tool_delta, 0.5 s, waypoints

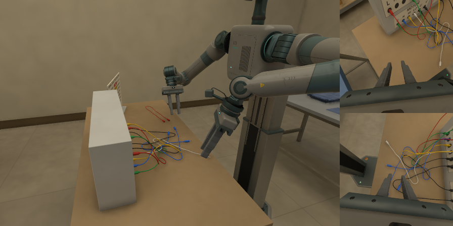R 40 479 1119, 14 89 -44, -96 0 -30, 34. L 130 402 596, -37 93 5, 14 0 99, 34. Base. Camera 646, 0 40 92, 100 -1 0

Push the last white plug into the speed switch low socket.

R620457615536509438500 L471474489497496507500 B500500500
